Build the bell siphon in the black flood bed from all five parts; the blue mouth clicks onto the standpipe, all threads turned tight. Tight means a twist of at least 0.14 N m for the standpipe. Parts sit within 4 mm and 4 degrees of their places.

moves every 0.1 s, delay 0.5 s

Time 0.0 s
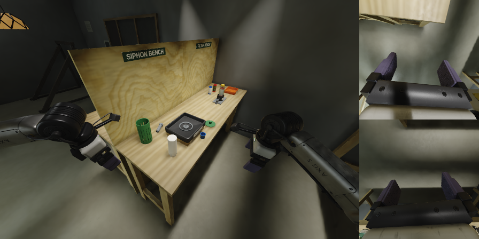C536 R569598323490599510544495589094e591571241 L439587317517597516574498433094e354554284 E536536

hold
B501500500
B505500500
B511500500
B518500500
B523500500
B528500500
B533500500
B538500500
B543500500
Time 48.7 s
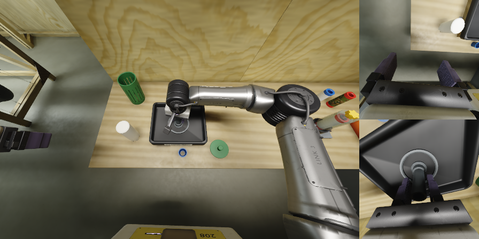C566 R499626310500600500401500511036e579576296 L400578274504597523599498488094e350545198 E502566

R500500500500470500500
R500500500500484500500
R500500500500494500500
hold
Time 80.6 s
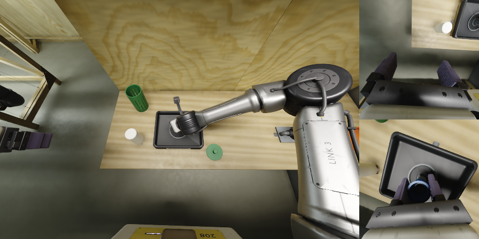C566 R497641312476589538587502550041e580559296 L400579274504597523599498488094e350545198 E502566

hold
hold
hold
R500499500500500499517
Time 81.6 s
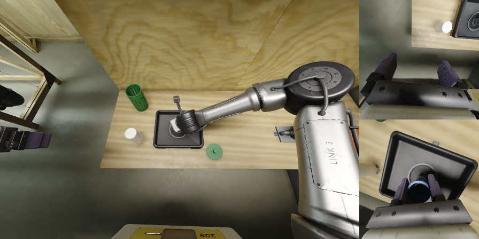C566 R497641312477590538587502549041e579558297 L400578274505597523599498488094e350545198 E502566

R504485494
R500474489
R490465484e494474498
R474465482501496501527e480474500
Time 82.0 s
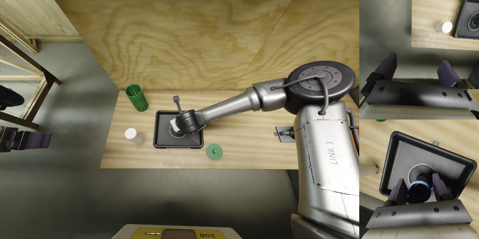C566 R497640312477590538587502549058e579557296 L400579274505597523599498488094e350545198 E502566

R458474483502489501500e470482503
R449485483502484502500e463493504
R446492484503483503500e460499504
R447499484503483503500e458504503
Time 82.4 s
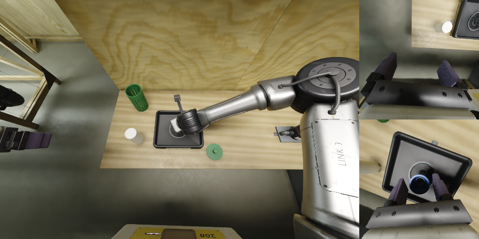C566 R498634309477590538587502549058e580554296 L400579274505597523599498488094e350545198 E502566

R447505484503482503500e460511503
R448513485503482503500e461517502
R450521488503483503500e460521500
R459525493503483503500e467522499
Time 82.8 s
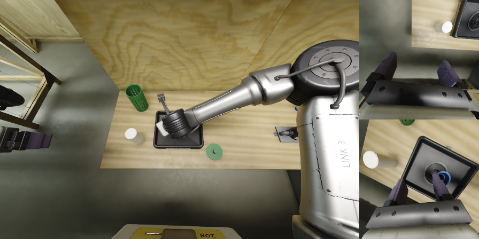C566 R482623302470588536579502561062e569546296 L400579274504597523599498488094e350545198 E502566

R473524499504482503500e483519500
R486517503503486503500e492513500
R496509503e498506500
Re500502500
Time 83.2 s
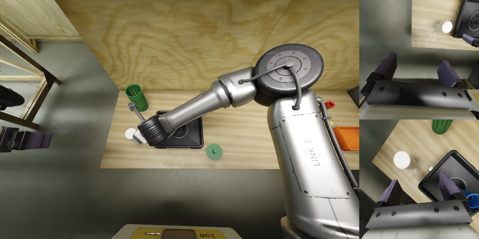C566 R459625295458585531561502579085e551550298 L400579274504597523599498488094e350545198 E502566

R501500501500500500500
hold
hold
hold
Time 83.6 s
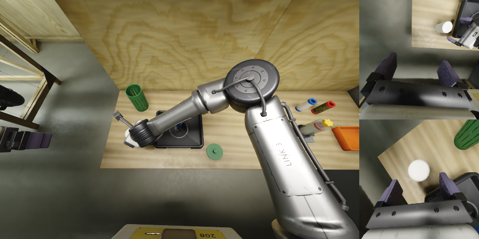C566 R446634294448582523540499592085e541557297 L400579274504597523599498488094e350545198 E502566

R494509502
R489516505500500500497
R486519505499500500500
R487517505
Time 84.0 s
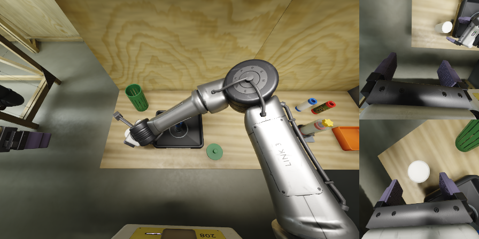C566 R446634294447582523539499592085e541557297 L400578274504597523599498488094e350545198 E502566

R490516504
R492513503
R493512503500500500491e494515498
R493510503 Le500498500
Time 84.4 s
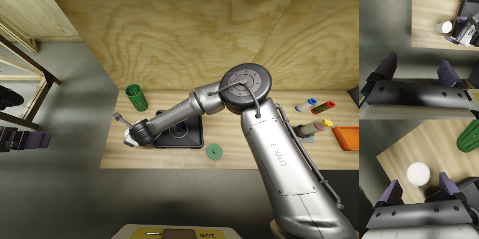C566 R444638295448582523539500592085e539560297 L400578274504597523599498488094e350545198 E502566

R496507502
R499503500
hold
R500500500500500500479
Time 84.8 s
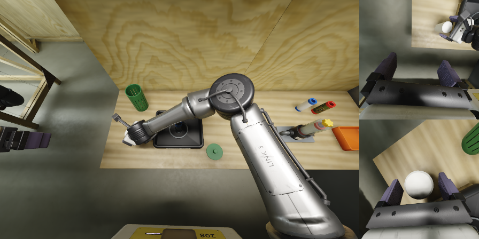C566 R439644297448582522539500592082e534566296 L400578274504597523599498488094e350545198 E502566

R500500500
hold
hold
R500498500
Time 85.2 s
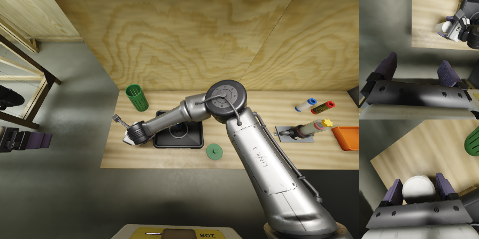C566 R437648298448582522539500592073e533571296 L400579274505597523599498488094e350546198 E502566

R500489500500500500494
R501477501
R507463502e509468502
R513453503500501500500e515460502
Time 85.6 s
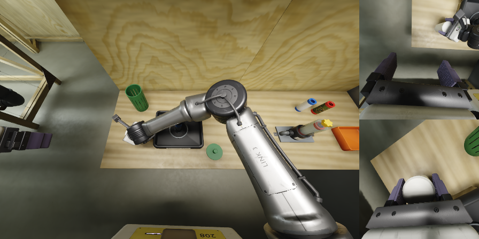C566 R437648298448582522539500592056e533571296 L400579274505597523599498488094e350546198 E502566

R518450505500507500500e520460501
R521451506500512500500
R524452507500514500500
R526453507500515500500e524466496
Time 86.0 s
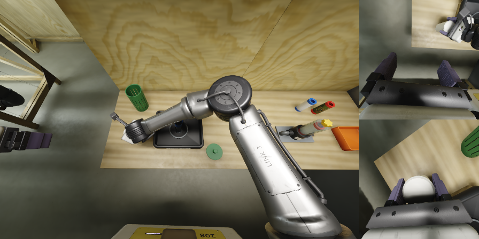C566 R438641298448582522539500592056e534567296 L400579274504597523599498488094e350545198 E502566

R531457509500515500500e527468495
R536463510500515500500e531471494
R543474512500515500500e536478494
R549485512500516500500e541486495
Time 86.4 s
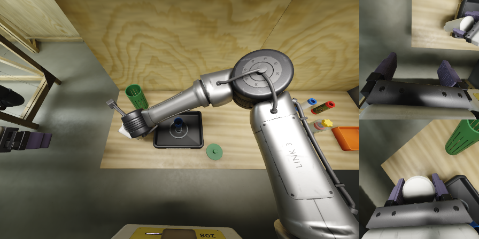C566 R446620300451582528550500587056e542551297 L400579274505597523599498488094e350546198 E502566

R553493513500516500500e542490494
R553496514500515500500
R553497513500515500500
R551497512500515499500e539496490
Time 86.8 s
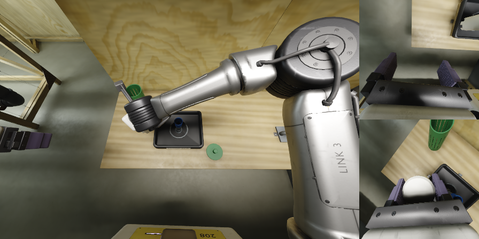C566 R460603304458582538567500574056e554537295 L400579274505597523599498488094e350545198 E502566

R540502510500515499500e525498493
R525507507500514500500e511503498
R511507503500509500500e502503500
hold
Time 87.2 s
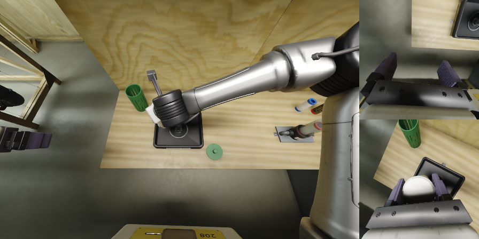C566 R483599309467582547582501557056e572533292 L400579274505597523599498488094e350546198 E502566

hold
hold
R500514501
R500528501
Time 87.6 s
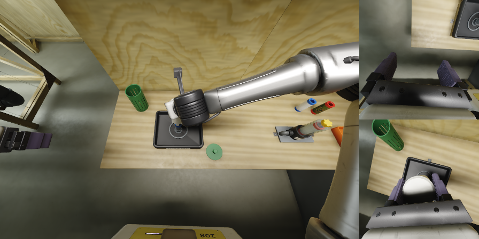C566 R497601313478582553592500539056e584533289 L400579274505597523599498488094e350545198 E502566

R500537500e494524510
R500539500e493526510
R500540500e493528509
R500540499e494529508
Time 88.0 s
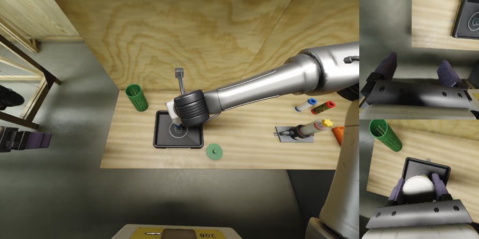C566 R498601313478582553593500538056e584533289 L400579274505597523599498488094e350546198 E502566

R500536499e494528506
R500531500e496524505 L500500500
R500522500
R500513500
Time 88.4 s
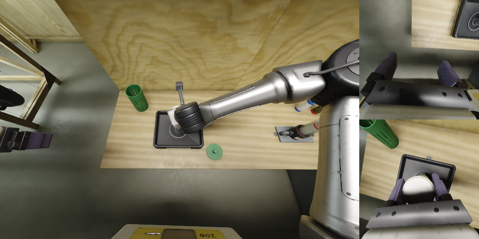C566 R498618313479582553593500538056e581543293 L400579274504597523599498488094e350546198 E502566

R500506500
hold
hold
R500500500500500500516 L504505509502502499500
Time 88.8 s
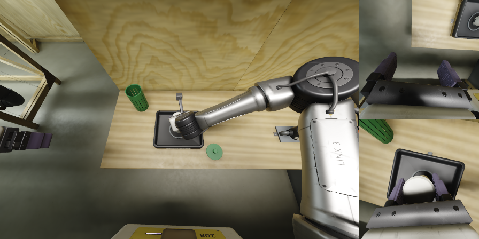C566 R498633313479582553593500538056e579555296 L400579274504597523599498488094e350546198 E502566

L508511520504504499500
L513518531505505499500
L516523538505505499500
L518525542505505499500
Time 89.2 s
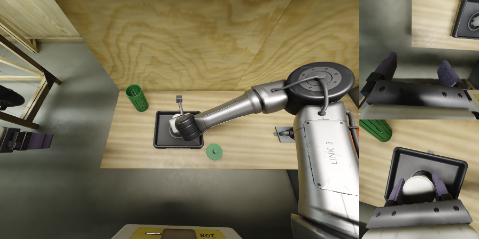C566 R498635313478582553593500538056e579558296 L400579274504597523599498488094e350545198 E502566

L519525543505505499500
L519525542505505498500
L518525542505505499500
L517525542505504499500
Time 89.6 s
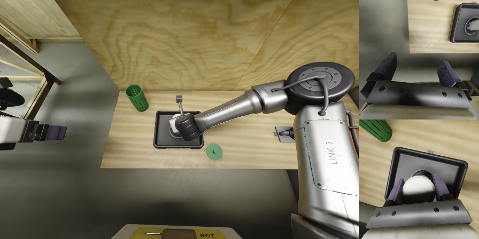C566 R498635313478582553593500538063e579558297 L404585283507596528598498482094e348552207 E502566

R501498499 L518524542505504499500
R503491494 L518525542505505499500
R505482489 L518525542505505499500
R509469485e509474493 L518525542506505499500
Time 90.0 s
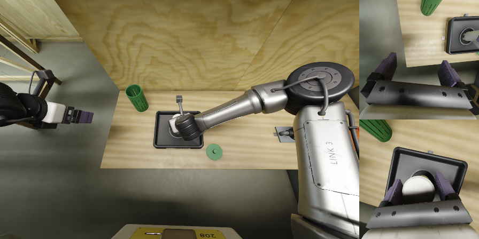C566 R498635313479582553593500538072e579558296 L412596302512593534597497474094e349575229 E502566

R515462485499501500500e518467490 L518525542506505499500
R529469490499502500500e531473485 L517525542505505499500
R543481496499503499500e542482481 L517525542505505499500
R551492498498503499500e549491476 L518528541506505499500
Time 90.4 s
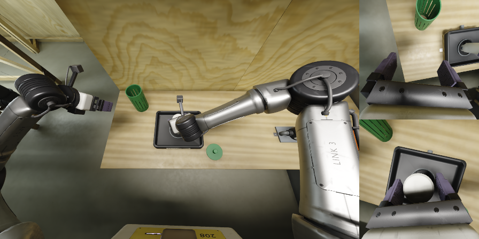C566 R498633311478582553593500538072e580557296 L419607320516591539595497468094e357591245 E502566

R551496498498503499500e549495474 L517527538506505498500
R551499498498504500500e550499470 L512525528505505498500
R551499499499504500500e547500467 L507519518505504499500
R551501498499504499500e550510463 L503512509
